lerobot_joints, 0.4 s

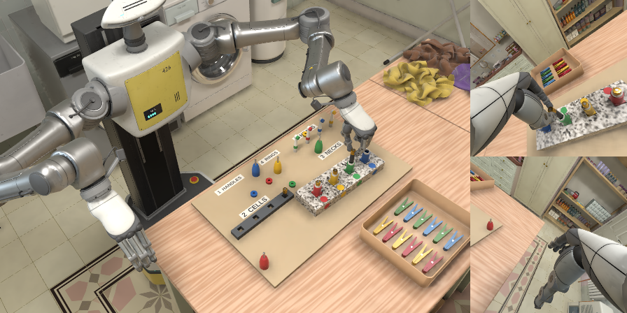R joints 54 89 -21 102 -98 86 -148, 567 -405 249, 0 0 -100, 100 -8 0, 104, tips 9 -10 133, 25 112 135, 7 113 135, -11 113 131. L joints 77 67 -67 109 62 -71 64, 720 258 142, 2 0 -100, -100 0 -2, 2, tips 16 -36 134, 17 -62 135, 7 -49 68, -11 -46 60. Torso joints 620. Base. Camera 1128 -572 1076, -51 45 -73, 70 71 -6
{"right_j1.pos": 53.7, "right_j2.pos": 88.6, "right_j3.pos": -21.4, "right_j4.pos": 102.2, "right_j5.pos": -98.1, "right_j6.pos": 85.8, "right_j7.pos": -147.7, "right_grip.pos": 100, "right_thumb_x.pos": 8.8, "right_thumb_y.pos": -10.0, "right_thumb_z.pos": 133.1, "right_index_x.pos": 24.9, "right_index_y.pos": 112.2, "right_index_z.pos": 134.9, "right_middle_x.pos": 6.5, "right_middle_y.pos": 112.7, "right_middle_z.pos": 135.3, "right_ring_x.pos": -11.4, "right_ring_y.pos": 113.1, "right_ring_z.pos": 131.3, "left_j1.pos": 76.8, "left_j2.pos": 66.9, "left_j3.pos": -67.2, "left_j4.pos": 108.7, "left_j5.pos": 61.7, "left_j6.pos": -70.9, "left_j7.pos": 63.8, "left_grip.pos": 2, "left_thumb_x.pos": 16.3, "left_thumb_y.pos": -36.5, "left_thumb_z.pos": 134.0, "left_index_x.pos": 17.5, "left_index_y.pos": -61.5, "left_index_z.pos": 135.2, "left_middle_x.pos": 7.2, "left_middle_y.pos": -48.6, "left_middle_z.pos": 68.0, "left_ring_x.pos": -10.8, "left_ring_y.pos": -45.6, "left_ring_z.pos": 60.2, "t1.pos": 619.6, "forward.pos": 0.0, "left.pos": 0.0, "turn_left.pos": 0.0}

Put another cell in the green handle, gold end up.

{"right_j1.pos": 53.7, "right_j2.pos": 88.6, "right_j3.pos": -21.4, "right_j4.pos": 102.2, "right_j5.pos": -98.1, "right_j6.pos": 85.8, "right_j7.pos": -147.7, "right_grip.pos": 100, "right_thumb_x.pos": 8.8, "right_thumb_y.pos": -9.9, "right_thumb_z.pos": 133.1, "right_index_x.pos": 24.9, "right_index_y.pos": 112.2, "right_index_z.pos": 134.9, "right_middle_x.pos": 6.5, "right_middle_y.pos": 112.7, "right_middle_z.pos": 135.4, "right_ring_x.pos": -11.4, "right_ring_y.pos": 113.0, "right_ring_z.pos": 131.4, "left_j1.pos": 75.9, "left_j2.pos": 66.7, "left_j3.pos": -67.4, "left_j4.pos": 109.0, "left_j5.pos": 60.6, "left_j6.pos": -70.4, "left_j7.pos": 64.3, "left_grip.pos": 0, "left_thumb_x.pos": 17.0, "left_thumb_y.pos": -47.3, "left_thumb_z.pos": 130.3, "left_index_x.pos": 19.1, "left_index_y.pos": -51.0, "left_index_z.pos": 131.3, "left_middle_x.pos": 7.1, "left_middle_y.pos": -48.6, "left_middle_z.pos": 67.8, "left_ring_x.pos": -10.8, "left_ring_y.pos": -45.3, "left_ring_z.pos": 60.6, "t1.pos": 619.6, "forward.pos": 0.0, "left.pos": -0.1, "turn_left.pos": 0.0}
